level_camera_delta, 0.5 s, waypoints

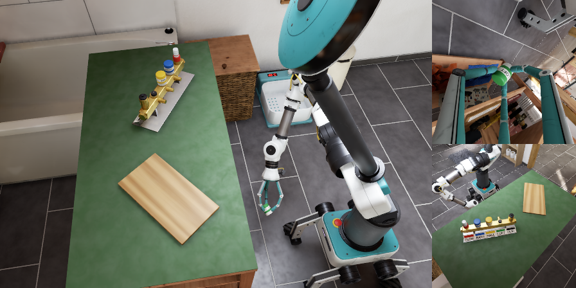R 227 1515 713, -8 71 -70, 8 -69 -72, 35, tips 0 -24 198, 20 12 199, -21 13 199. Base. Camera 1891, -1 81 59, 100 1 0

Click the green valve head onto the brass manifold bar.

R499394508502481520485t499519494i479487492m523480489 B500500500
